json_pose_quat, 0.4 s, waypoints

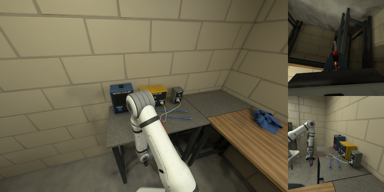R 381 3 750, 31 -76 -57, 83 51 -24, 14. Base. Camera 13 154 1488, 84 3 -54, 4 -100 0
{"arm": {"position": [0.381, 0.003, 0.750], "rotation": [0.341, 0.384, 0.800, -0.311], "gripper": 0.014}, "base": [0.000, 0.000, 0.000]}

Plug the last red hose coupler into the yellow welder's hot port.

{"arm": {"position": [0.347, 0.050, 0.808], "rotation": [0.161, 0.527, 0.800, -0.239], "gripper": 0.000}}
